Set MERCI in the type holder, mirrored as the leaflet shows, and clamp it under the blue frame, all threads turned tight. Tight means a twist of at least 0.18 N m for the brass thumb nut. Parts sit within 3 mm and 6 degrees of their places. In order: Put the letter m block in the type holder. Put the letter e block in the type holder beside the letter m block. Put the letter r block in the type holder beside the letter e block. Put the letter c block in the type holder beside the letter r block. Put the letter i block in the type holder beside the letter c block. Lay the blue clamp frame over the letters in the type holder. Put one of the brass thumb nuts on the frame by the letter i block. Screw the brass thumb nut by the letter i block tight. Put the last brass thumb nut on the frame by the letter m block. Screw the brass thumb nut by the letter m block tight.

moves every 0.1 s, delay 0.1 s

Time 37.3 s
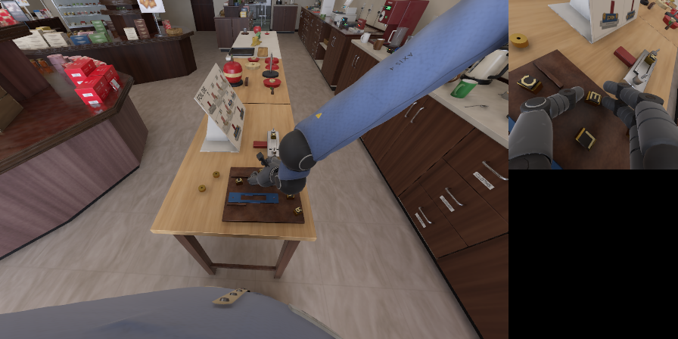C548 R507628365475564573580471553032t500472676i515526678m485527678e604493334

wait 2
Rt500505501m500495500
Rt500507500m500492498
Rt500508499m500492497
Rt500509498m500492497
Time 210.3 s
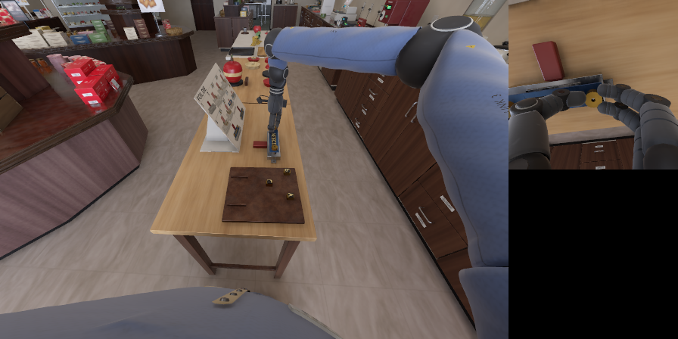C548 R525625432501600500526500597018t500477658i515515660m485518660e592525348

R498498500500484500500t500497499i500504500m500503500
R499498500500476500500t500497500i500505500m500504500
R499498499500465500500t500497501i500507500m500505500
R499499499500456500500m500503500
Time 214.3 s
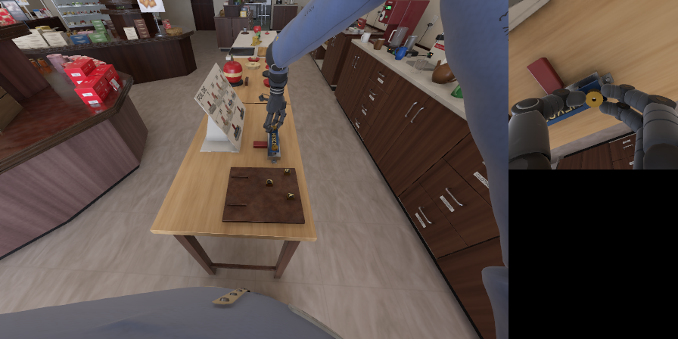C548 R525625432500600500557500582021t500477659i515520660m485520660e562482336

R500499499500514499500t500498500m500499500e506509505
R500499499500525499500t500499499i500501500
R499499499500538500500t500503498i500499499m500498498
R499500499500548500500t500506497i500497498m500495497
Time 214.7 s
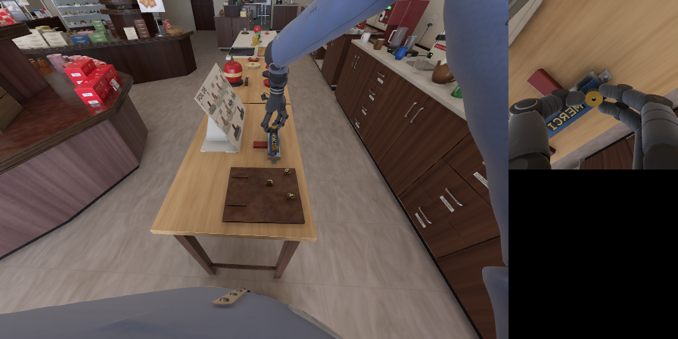C548 R525625432500600500573500568020t500476659i515518660m485519661e566485338

R499499499500552499500t500508497i500495497m500494497e515520508
R499499499500553499500i500495498
R498498499500552499500i500495498
R499498500500552499500i500494498
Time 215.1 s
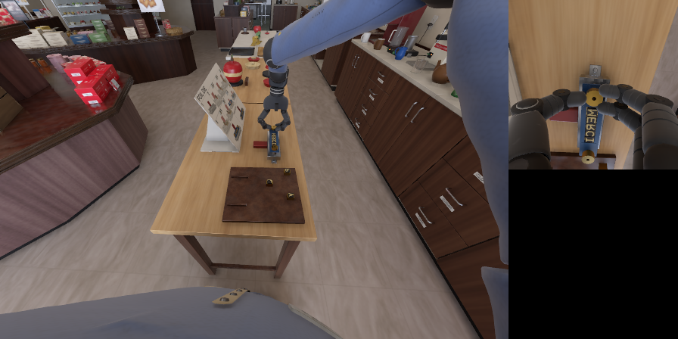C548 R525625432500600500599500487017t500478658i515518659m485517659e575492340

R499498499501553500500m500495499
R499498499501553500500
R499499499500552499500e507521507
R498499499499550499500
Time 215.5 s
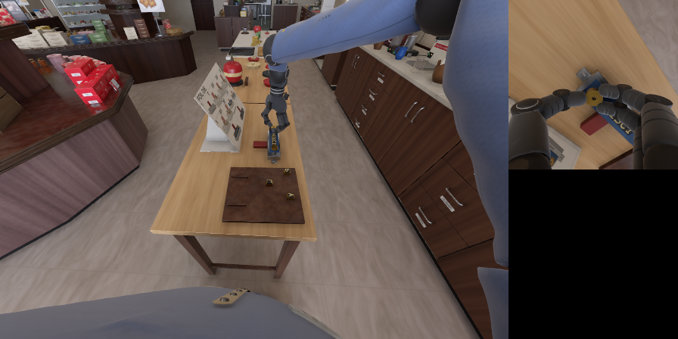C548 R525625432500600501566501425017t500478658i515517660m485516660e583501343

R498499498500550500500
R498499499500550500500
R498498498500550500500
R497499498500551499500e503519505
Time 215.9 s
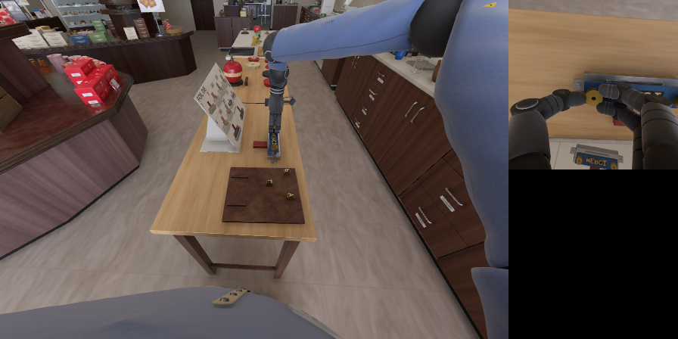C548 R525625432500600500494500400017t500478658i515517660m485516660e587510345

R498499499500550499500
R497498499500549499500
R497498498500548500500
R497498498500547500500e501516504
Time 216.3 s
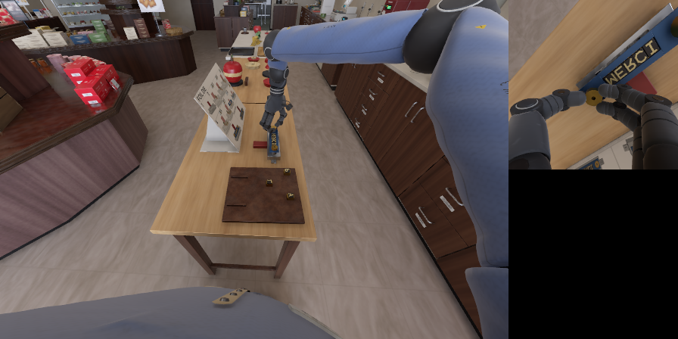C548 R526625432500600500420500440017t500477658i515517660m485516660e590517347

R497498499500548500500
R496498499500548500500
R497498499500548499500
R496498499500547499500e496511503
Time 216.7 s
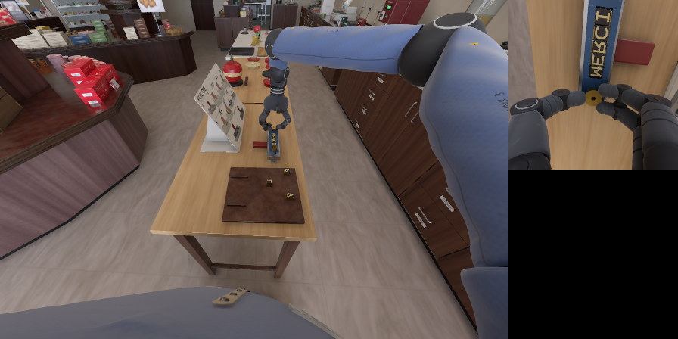C548 R526625432500600500401500510017t500477658i515517660m485516660e592524348

R496498499500546500500e498505501
R496498499500546500500e497503501
R496498499500545499500e496503501
R496498499500545499500t500508496m500498498e496502501
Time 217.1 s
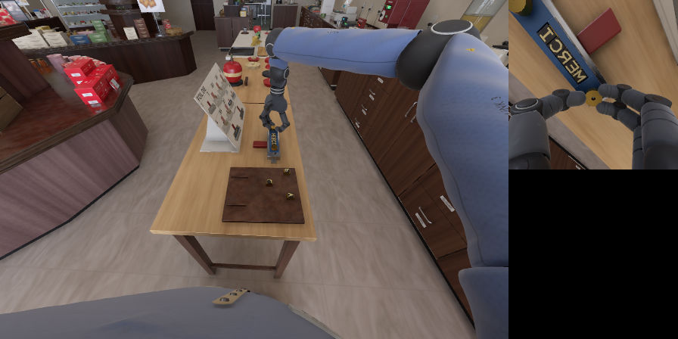C548 R526625432500600500426500567017t500477658i515517660m485516660e592526348

R496498499501546500500e496501502
R496498500501546500500e497501501
R496498500500546500500e495500501
R496497500500543500500e496501501
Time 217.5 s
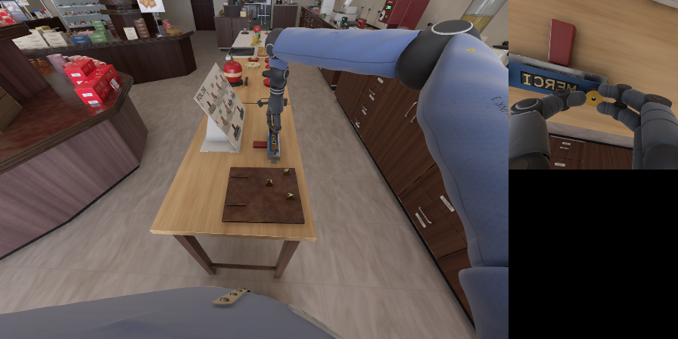C548 R526625432500600500487500599017t500478658i515517660m485516659e593526349

R496497500500528500500e495502502
hold
hold
hold
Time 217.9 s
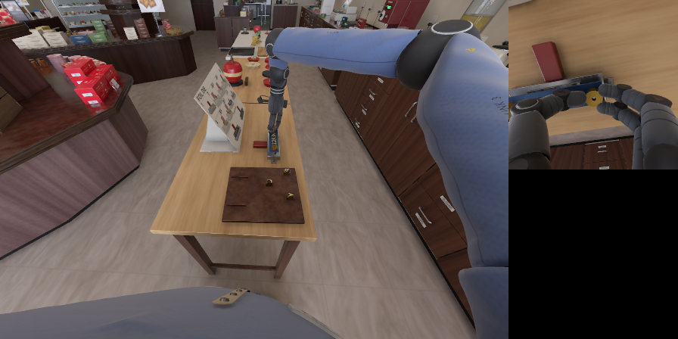C548 R526625432500600500530500595017t500478658i515517660m485517659e593526348

R499499499500500500500
hold
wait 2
R499499499500500500500
hold
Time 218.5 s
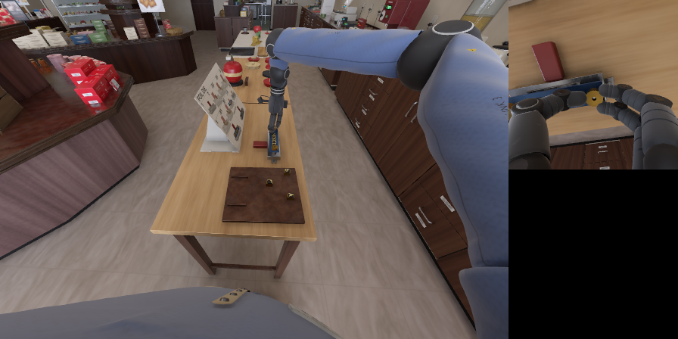C548 R526625432500600500530501595016t500478658i515517660m485517659e593526348

hold
hold
R498498500500498499500t500505498i500495498m500497500
R497497501501495499500t500502499i500498499m500499500e490493502
R496497501501493500500t500499500i500501500m500501500e492489500
